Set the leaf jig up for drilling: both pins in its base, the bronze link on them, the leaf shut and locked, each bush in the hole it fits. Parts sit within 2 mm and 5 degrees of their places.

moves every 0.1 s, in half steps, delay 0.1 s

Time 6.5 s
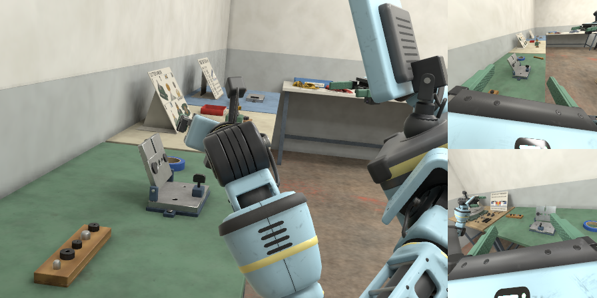C513 R585533606409507458458496591110e704564627 L500542468485507599595528512110e548601392

hold
B501499501
B503496502
B507491505
B510486508
B514481510
B517478512
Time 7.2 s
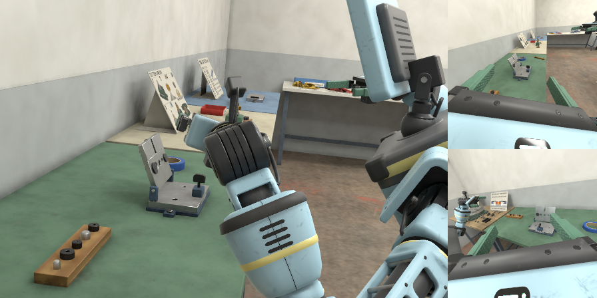C513 R582533609410507457457496590110e701563632 L499542470484507599595528514110e548601395

B519475514
B522471516
B524468518
B526466519
B527465520
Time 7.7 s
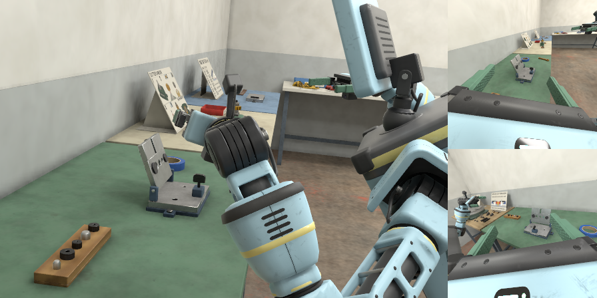C513 R572533623412507452452496588110e689563653 L496542479479507597594528519110e550601407

B528464521
B529463521
B529462521
B529462521
B527464521
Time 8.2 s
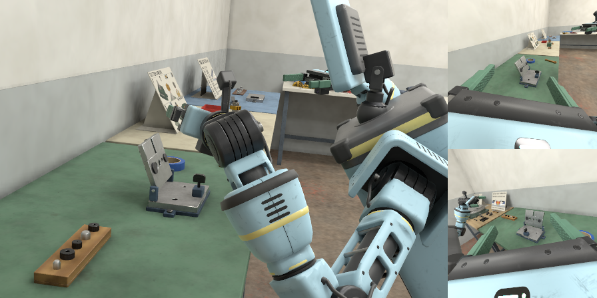C513 R556533641416507445445496584110e670563680 L491542492471507596592528526110e550601424

B526466519
B525468518
B523470517
B520473515
B518477513
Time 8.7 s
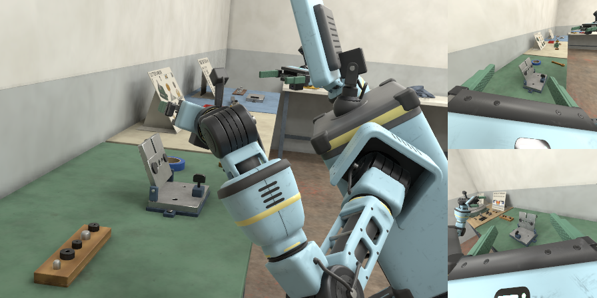C513 R539533657421507440439496579110e651563704 L486542504464507593590528532110e550601440

B515481511
B511484509
B508489506
B505494504
hold
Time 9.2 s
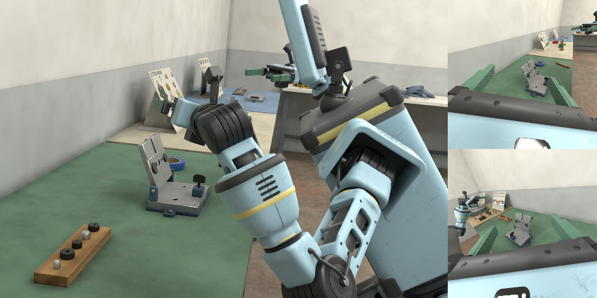C513 R531533665423507437436496577110e640564716 L483542509461507592589528536110e549601448

hold
hold
hold
hold
hold
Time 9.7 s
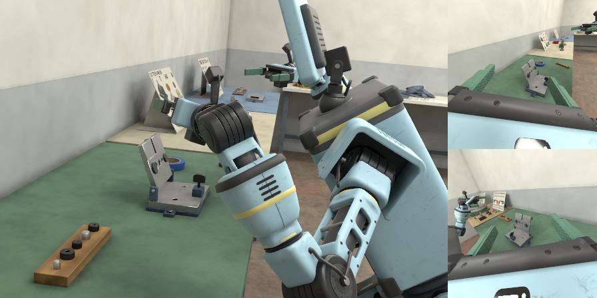C513 R530533665423507436436496577110e639564716 L483542509461507592589528536110e549601448

hold
E501504
E505524
E512556
E520587
E524604
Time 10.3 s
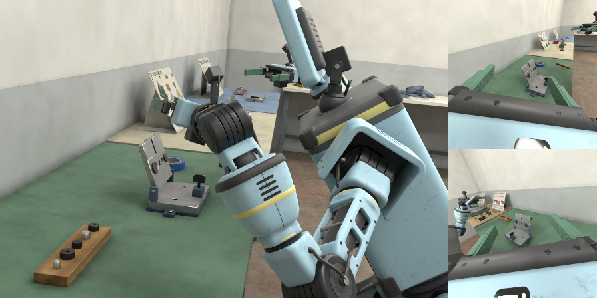C513 R530533665423507436436496577110e639564716 L483542510461507592589528536110e549601449

E523600
E517575
hold
hold
hold
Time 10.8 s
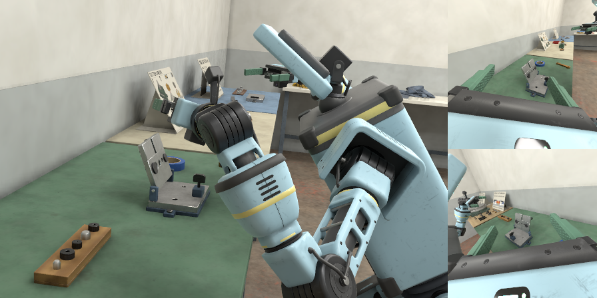C513 R530533665423507436436496577110e639564716 L483542510461507592589528536110e549601449

hold
hold
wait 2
L485514490495498495460
L467532476491496489460
L451548464486492484460
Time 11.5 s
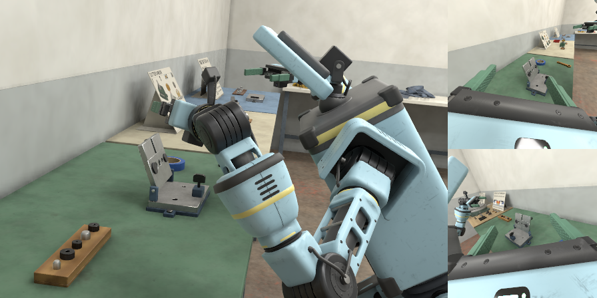C513 R530533665423507436436496577110e639564716 L481544508460510591589527536098e549600448

L438560456481490480460
L431566450477490479460
L431566448477490479468
L429568449479488478500
L431568448479488478500
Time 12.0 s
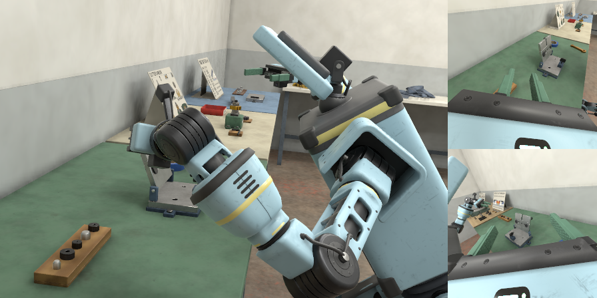C513 R530533665423507436436496577110e639564716 L464561496457533584590517540030e548592446

L431570448477488477500
L431568448477488477500
L431570448477488479500
L433570450477488479500
L437570452477488479500
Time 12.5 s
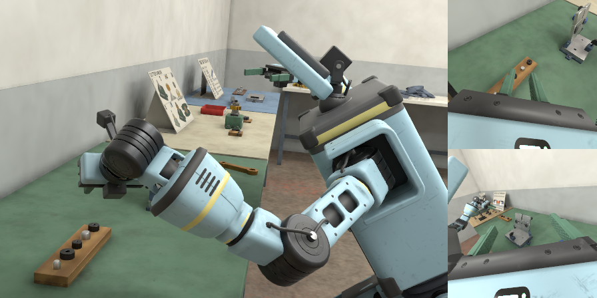C513 R530533665423507436436496577110e639563716 L447578483458556572589508546030e536586451

L442566455479490480500
L451560464482490482500
L462550473484492486500
L475538481489494491500
L487528490493496495500
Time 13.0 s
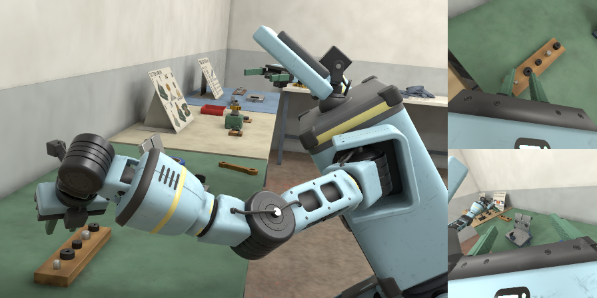C513 R530533665423507436436496577110e639563716 L433596472465575556585500553030e523581461

L495516495
hold
hold
hold
hold
L500518500
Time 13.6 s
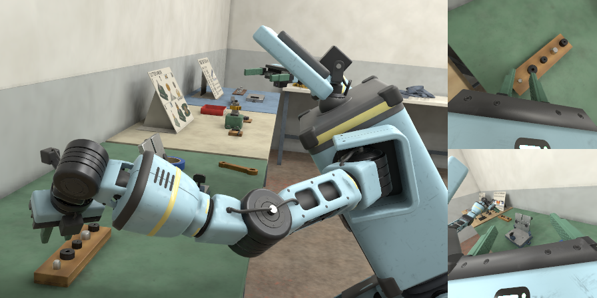C513 R530533665423507436436496577110e639564716 L432599471465576554584500554030e521580462

L500536500
L500546500
L500542500
L500536502
L500528502
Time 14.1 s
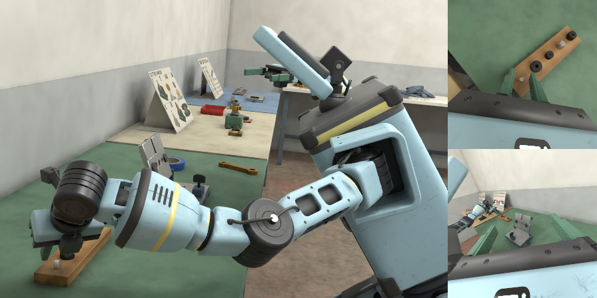C513 R530533665423507436436496577110e639564716 L432608471465576554584500554030e523584461

L500516502
hold
hold
L500498500500500500470
hold
L500500500
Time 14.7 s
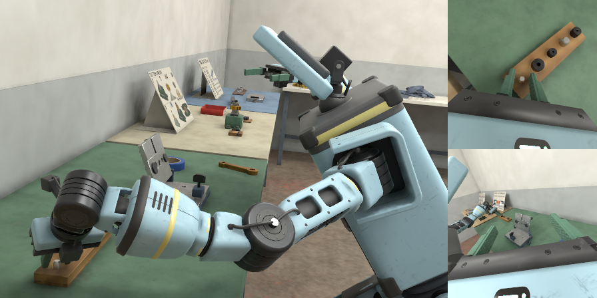C513 R530533665423507436436496577110e639564716 L432611471465576554584500554022e523586461

hold
hold
hold
L500480500
L500458502500498498500
L506442517500494500500
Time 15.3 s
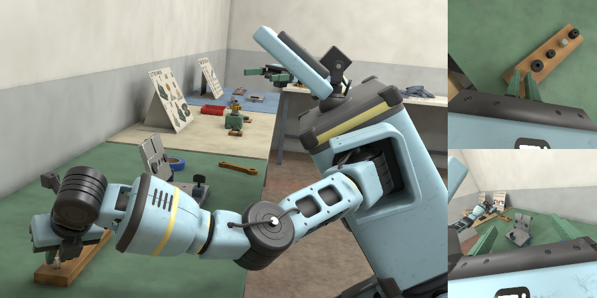C513 R530533665423507436436496577110e639564716 L432608471465576554584500554013e523586461

L513438537500488500500
L522444562500482500500
L529456583500480500500
L533468597500480500500e524522485
L535476600502480500500
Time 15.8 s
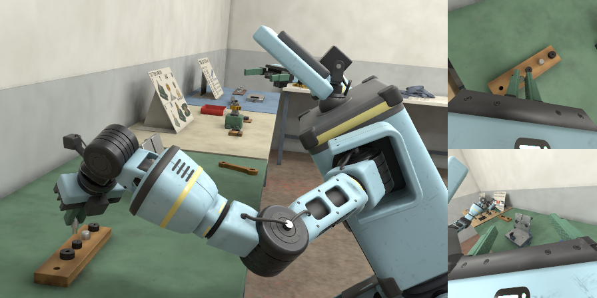C513 R530533665423507436436496577110e639564716 L437594486458577548575501566013e528585456

L535482600502480500500
L535484600502480500500
L535486600502480500500
L535490600502480500500
L535492602500480500500
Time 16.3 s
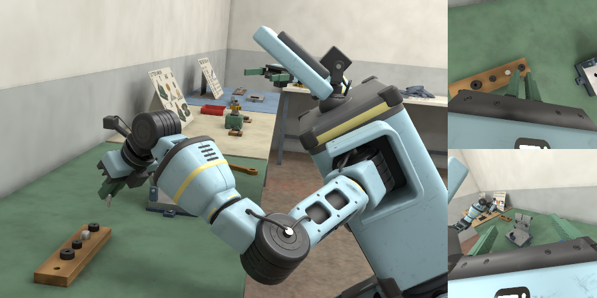C513 R530533665423507436436496577110e639564716 L446589513449576540562500579013e530589456

L535492600500480500500
L535494598500480500500
L535496600502480500500
L535498600502480500500
L535498600500478500500
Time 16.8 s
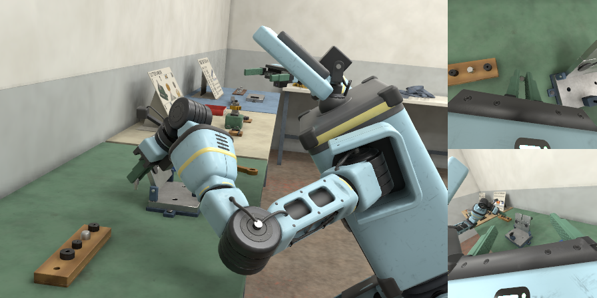C513 R530533665423507436436496577110e639564716 L456588540443576530546500589013e519591467

L535500598500478500500
L537502600500480500500e452474579
L537504600500480500500e455448570
L535504598500480498500e457432574
L535510596502480498500e464432581
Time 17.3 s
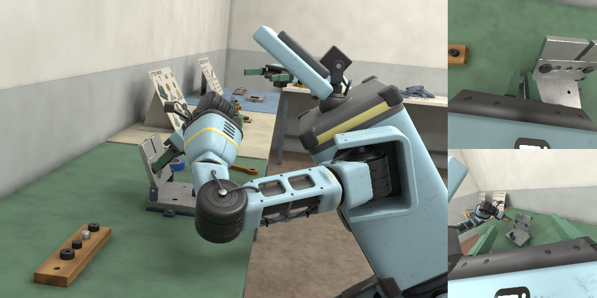C513 R530533665423507436436496577110e639563716 L465589567438576518528501596013e506585488

L537510598502480500500e471428586
L537514596500480500500e478426594
L537518596500480500500e487426601
L534524594500480500500e495434605
L531528587502480500500e505440602
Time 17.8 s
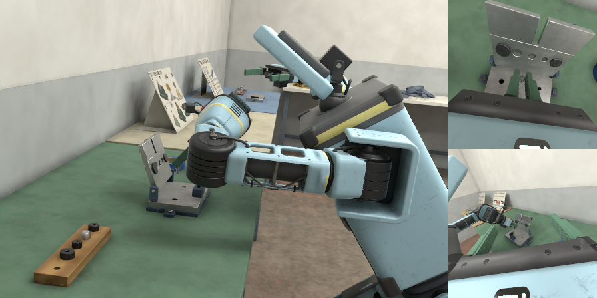C513 R530533665423507436436496577110e639563716 L475592593436576506509501600013e499566513

L527536571502484500500e511448585
L521536552502486500500e510476565
L512534529500490498500e505504540
L506528513500494498500e503510524
L501516504e501504508
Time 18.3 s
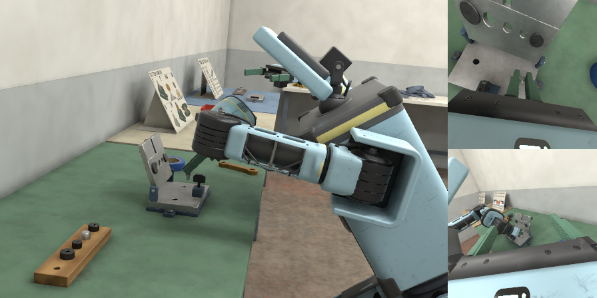C513 R530533665423507436436496577110e639564716 L480601608436577497496500600013e501557533

Le500502502
L500502500500500500500
hold
hold
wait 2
L496502499
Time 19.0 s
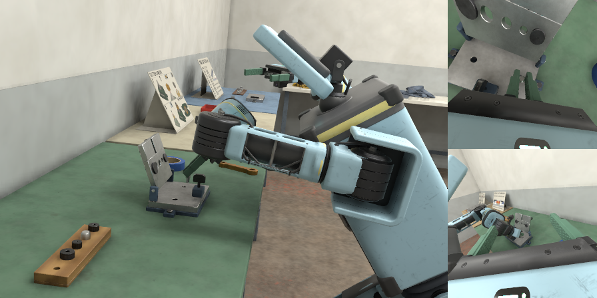C513 R530533665423507436436496577110e639563716 L480603608436577497495500600013e501558534

L492504499
L490506499
L492506499
L492508499
L494510499
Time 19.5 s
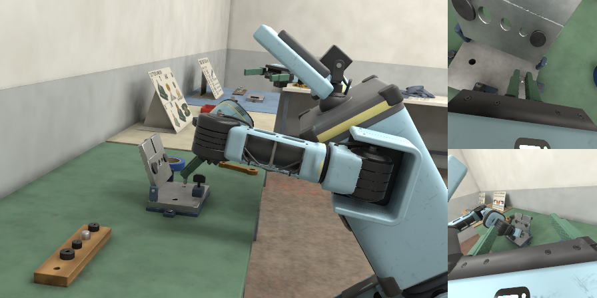C513 R530533665423507436436496577110e639563716 L478604608436577497495500600013e501558534

L498510500
L500510500
L500512500
L500512500
L500512500
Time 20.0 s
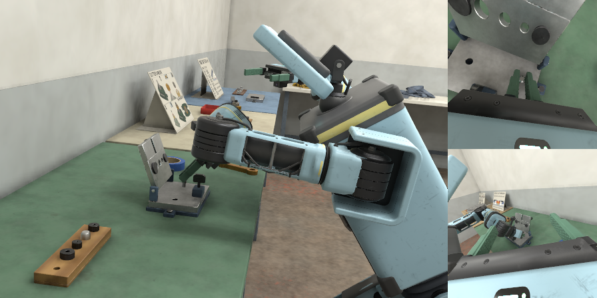C513 R530533665423507436436496577110e639563716 L478607608436577497495500600013e501560534

L500510500
L500512500
L500512500
hold
L500504500
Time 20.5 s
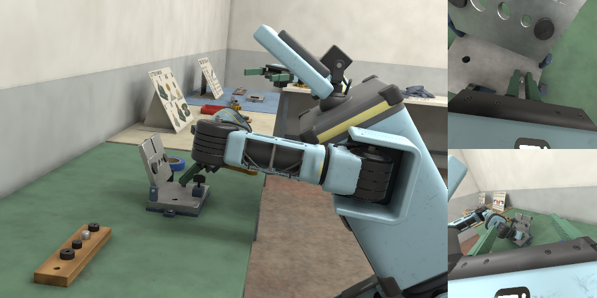C513 R530533665423507436436496577110e639563716 L478609608436576497495500600013e500562534

hold
hold
L500500500
hold
hold
hold
L500500500500500500512
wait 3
L500494500
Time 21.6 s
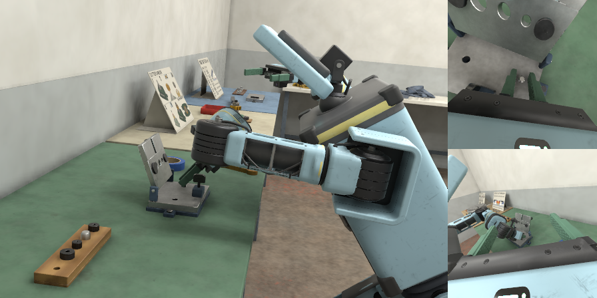C513 R530533665423507436436496577110e639563716 L478609608436577497495500600025e500562534

L502474498
L502452488
L501438464
L496438438500500500511
L487458413500502500500
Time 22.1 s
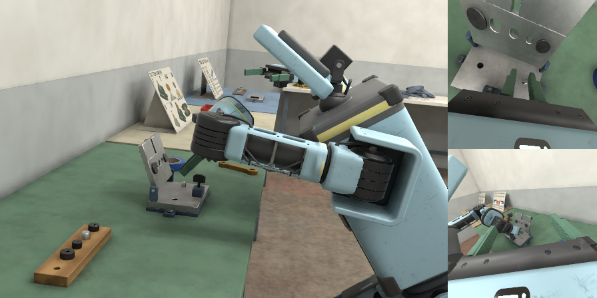C513 R530533665423507436436496577110e639563716 L478599603436576497495500600025e500557530

L479480398500504500500
L474496394500504500500
L470504395500504500500e515502383
L466510395500504498500
L465512398500504498500
